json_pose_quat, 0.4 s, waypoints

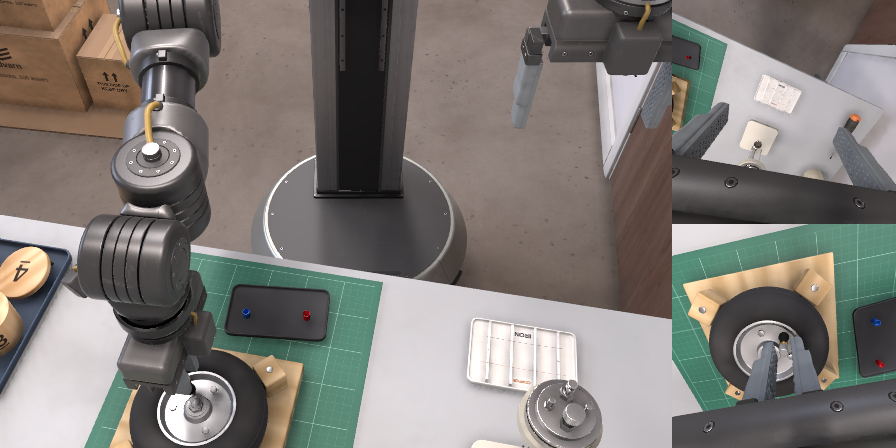R 750 -211 897, 0 0 -100, -99 15 0, 16. L 606 183 1136, 0 0 -100, 0 100 0, 110. Camera 1071 -41 1554, -62 -1 -78, -1 100 -1
{"right": {"position": [0.750, -0.211, 0.897], "rotation": [0.000, 0.652, -0.758, 0.000], "gripper": 0.016}, "left": {"position": [0.606, 0.183, 1.136], "rotation": [0.000, 0.001, 1.000, 0.000], "gripper": 0.110}}

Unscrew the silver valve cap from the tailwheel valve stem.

{"right": {"rotation": [0.001, 0.267, -0.964, 0.000]}, "left": {"position": [0.606, 0.182, 1.136]}}
